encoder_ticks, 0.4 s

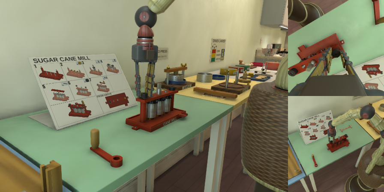R joints -35 17 33 88 0 42 -125, 499 334 149, 0 0 -100, 34 94 0, 31. Torso joints 349. Base. Camera -101 991 355, 65 -72 -25, -73 -68 3
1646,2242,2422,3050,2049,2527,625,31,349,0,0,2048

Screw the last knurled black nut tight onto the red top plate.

1645,2241,2423,3052,2044,2524,1177,21,349,0,0,2048
